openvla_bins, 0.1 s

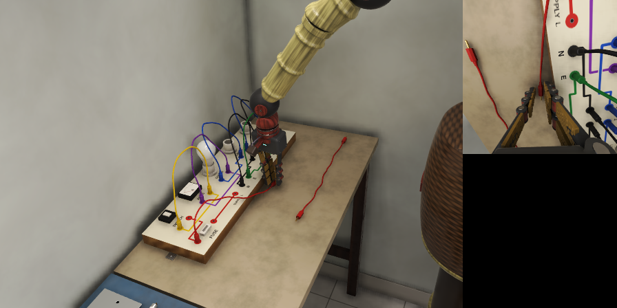R 132 74 1405, 15 77 62, -80 -27 54, 20. Base. Camera 878, -9 -83 -55

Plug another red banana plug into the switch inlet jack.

128 130 129 128 128 128 39 128 128 128
